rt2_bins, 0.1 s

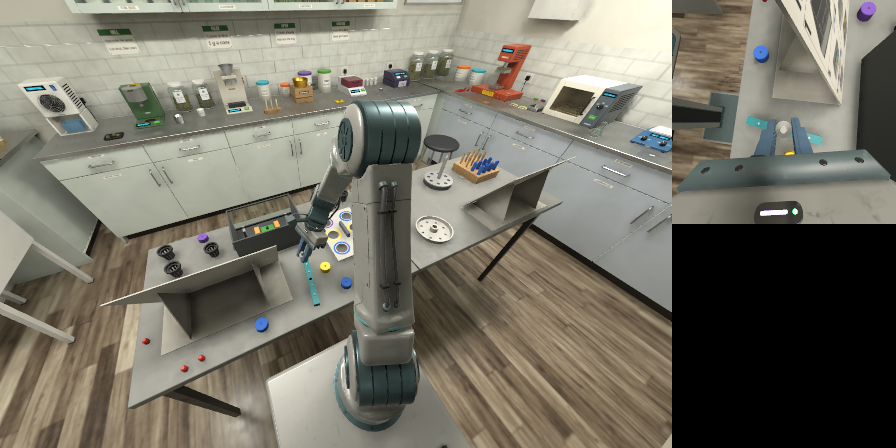R 458 24 1013, -10 44 -89, 98 20 -1, 21. Base. Camera -3 116 1622, 64 -30 -71, -42 -91 0

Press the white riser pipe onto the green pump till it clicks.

0 146 130 132 128 128 129 232 128 128 128
